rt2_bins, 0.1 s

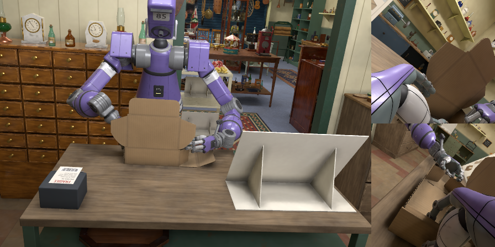R 457 -108 48, 0 7 -100, 5 100 7, 16, tips 15 21 125, 26 52 119, 3 53 118, -10 41 59. L 460 126 77, -3 -100 -8, -99 4 -13, 53, tips 18 -19 124, 21 -87 126, 6 -88 126, -10 -41 64. Base. Camera 1776 22 630, -94 7 -33, 5 100 7

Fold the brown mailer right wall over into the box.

0 128 127 128 128 128 128 168 128 128 129 128 131 130 129 130 129 128 128 131 128 128 128 128 128 128 118 128 128 128 128 128 128 128 128 128 128 128 128 128 128 128
